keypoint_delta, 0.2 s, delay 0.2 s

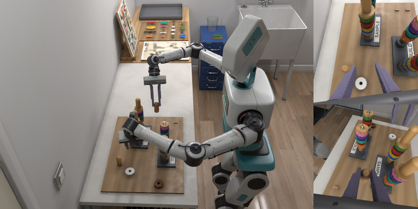R -45 1146 1451, 4 77 -64, -100 0 -6, 26. L -163 1173 1150, -5 90 43, 99 -1 13, 53. Base. Camera 1335, -2 62 78, 100 4 0

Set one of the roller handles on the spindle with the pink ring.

R526468420504498507556498501 L465524506456497516477496478 B500500500
